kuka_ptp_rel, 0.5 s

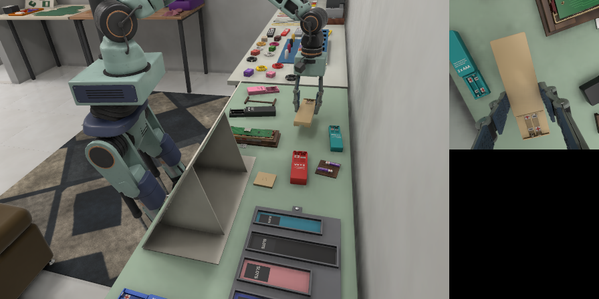R joints -34 64 -47 81 52 57 80, 612 66 76, 1 0 -100, -97 25 -1, 53. Torso joints 418. Base. Camera 472 -951 588, -13 82 -56, 99 11 -6

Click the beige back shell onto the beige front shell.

PTP_REL {A1 1.12, A2 -12.75, A3 6.79, A4 21.57, A5 -5.00, A6 -13.35, A7 -45.66}
GRIP(42.2)
